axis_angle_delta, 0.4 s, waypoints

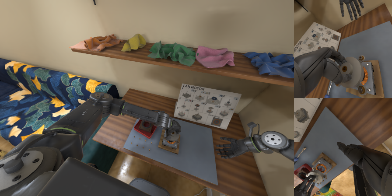R 438 -260 218, 0 94 -34, 0 -34 -94, 25, tips 58 74 73, 27 108 93, 5 115 98, -17 109 94, -38 91 81. L 447 -39 158, -1 0 -100, -61 79 1, 29, tips 13 -16 104, 21 -58 105, 6 -58 105, -8 -36 47, -18 -35 43. Base. Camera 131 25 753, 66 23 -71, 33 -94 0

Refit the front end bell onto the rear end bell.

right position: 0.0 0.0 0.0; thumb: 0.0 0.0 0.0; index: 0.0 0.0 0.1; middle: 0.0 -0.1 0.1; ring: 0.0 -0.1 0.1; little: 0.0 0.0 0.0
left position: 0.0 0.1 -2.4; rotation: -0.20 -0.88 -0.43 0.1; gripper: 1.4; thumb: 0.2 -2.2 -0.6; index: -0.2 1.0 -0.3; middle: 0.0 0.9 -0.3; ring: 0.0 0.1 0.0; little: 0.0 0.1 0.0
base: 0.0 0.0 0.0
